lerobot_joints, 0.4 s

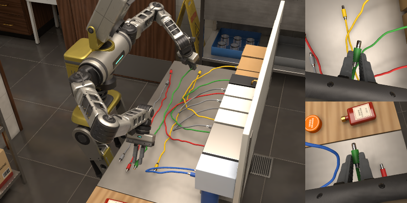R joints 94 48 -122 131 -112 102 -7, 305 -291 117, 3 -58 -82, -100 -5 0, 14. L joints 77 87 -91 131 57 -90 114, 332 415 152, 16 39 -91, 93 -38 0, 14. Torso joints 450. Base. Camera 812 -1283 1297, -31 72 -62, 93 36 -4
{"right_j1.pos": 93.6, "right_j2.pos": 47.9, "right_j3.pos": -121.7, "right_j4.pos": 130.8, "right_j5.pos": -112.0, "right_j6.pos": 101.8, "right_j7.pos": -6.6, "right_grip.pos": 13, "left_j1.pos": 77.3, "left_j2.pos": 87.3, "left_j3.pos": -91.4, "left_j4.pos": 131.0, "left_j5.pos": 57.2, "left_j6.pos": -89.8, "left_j7.pos": 114.4, "left_grip.pos": 13, "t1.pos": 450.0, "forward.pos": 0.0, "left.pos": 0.0, "turn_left.pos": 0.0}

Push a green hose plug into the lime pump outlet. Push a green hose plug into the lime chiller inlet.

{"right_j1.pos": 103.6, "right_j2.pos": 48.5, "right_j3.pos": -118.4, "right_j4.pos": 130.5, "right_j5.pos": -111.4, "right_j6.pos": 101.6, "right_j7.pos": -28.0, "right_grip.pos": 0, "left_j1.pos": 83.8, "left_j2.pos": 74.1, "left_j3.pos": -87.2, "left_j4.pos": 131.1, "left_j5.pos": 63.2, "left_j6.pos": -97.7, "left_j7.pos": 109.9, "left_grip.pos": 0, "t1.pos": 452.6, "forward.pos": 0.1, "left.pos": 0.0, "turn_left.pos": 0.0}
